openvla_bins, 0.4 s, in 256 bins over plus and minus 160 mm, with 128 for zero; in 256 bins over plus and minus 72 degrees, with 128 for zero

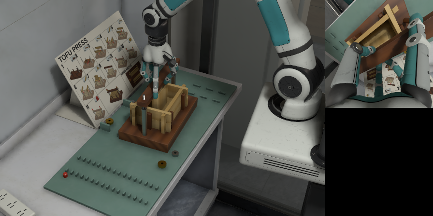R -14 -101 1754, 3 79 61, -92 -22 33, 32, tips 0 -26 146, 96 -32 142, 13 19 146, -13 19 146, -89 -30 145. Base. Camera 1960, 0 -79 -61

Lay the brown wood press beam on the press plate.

128 133 133 128 128 128 27 128 128 128 128 128 128 129 128 129 127 128 128 128 128 128 128 128 128
